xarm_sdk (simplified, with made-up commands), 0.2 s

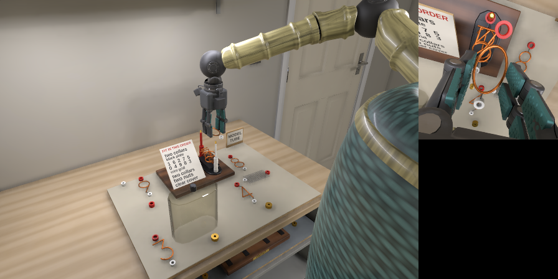R 731 82 196, 0 0 -100, 21 -98 0, 42. Base. Camera -105 398 648, 82 -29 -49, -34 -94 -2
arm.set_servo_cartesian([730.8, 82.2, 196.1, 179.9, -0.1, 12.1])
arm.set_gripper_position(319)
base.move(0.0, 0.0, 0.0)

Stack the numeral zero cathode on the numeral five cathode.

arm.set_servo_cartesian([730.8, 82.0, 195.4, 179.9, 0.1, 12.1])
arm.set_gripper_position(270)
